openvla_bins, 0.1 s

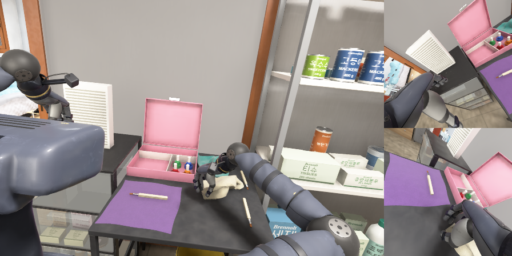R 43 236 796, -10 94 33, -70 -30 64, 24, tips 15 27 124, 24 66 125, 7 66 125, -10 41 65, -22 39 60. L -401 8 650, -9 94 33, 7 33 -94, 96, tips 15 12 123, 21 -106 124, 4 -106 125, -13 -107 122, -28 -104 102. Base. Camera 545, 9 -94 -33

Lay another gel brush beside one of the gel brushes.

141 129 128 129 117 124 63 128 128 128 128 128 128 128 128 128 128 128 128 128 128 128 128 128 128 128 128 128 255 128 128 128 128 128 128 128 128 128 128 128 128 128 128 128 128 128 128
